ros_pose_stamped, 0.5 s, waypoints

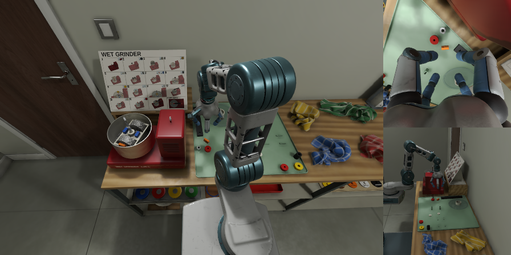R 516 87 170, 5 -5 -100, 100 -4 5, 64, tips 0 -41 158, 41 0 158, 0 41 157, -41 0 158. Base. Camera 15 163 774, 62 0 -79, -1 -100 0
pose: {position: {x: 0.5157, y: 0.0871, z: 0.1704}, orientation: {x: 0.722, y: 0.691, z: 0.001, w: 0.037}}
gripper: {position: 0.0637}
thumb: {thumb_x: 0.0000, thumb_y: -0.0414, thumb_z: 0.1577}
index: {index_x: 0.0411, index_y: 0.0000, index_z: 0.1576}
middle: {middle_x: 0.0000, middle_y: 0.0413, middle_z: 0.1574}
ring: {ring_x: -0.0411, ring_y: 0.0000, ring_z: 0.1578}
base: {forward: 0.0000, left: 0.0000, turn_left: 0.000}

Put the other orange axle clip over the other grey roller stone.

pose: {position: {x: 0.5197, y: 0.0768, z: 0.1129}, orientation: {x: 0.269, y: 0.961, z: -0.028, w: 0.053}}
gripper: {position: 0.0638}
index: {index_x: 0.0414, index_y: 0.0000, index_z: 0.1577}
middle: {middle_x: 0.0000, middle_y: 0.0411, middle_z: 0.1579}
ring: {ring_x: -0.0412, ring_y: 0.0000, ring_z: 0.1578}
